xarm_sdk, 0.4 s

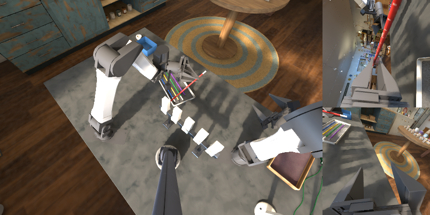R 280 -360 122, 84 42 -35, 55 -69 48, 75. L 345 -75 131, -8 -100 0, 1 0 -100, 15. Camera -96 11 627, 47 8 -88, 17 -99 0
right.set_servo_cartesian([279.7, -360.5, 122.3, 126.3, -53.8, 86.0])
right.set_gripper_position(850)
left.set_servo_cartesian([344.6, -74.7, 131.2, -90.1, 0.8, 175.4])
left.set_gripper_position(172)

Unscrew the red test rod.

right.set_servo_cartesian([279.7, -360.7, 122.1, 126.4, -53.8, 85.9])
left.set_servo_cartesian([344.5, -74.4, 134.8, -86.1, -2.0, 175.3])
left.set_gripper_position(0)
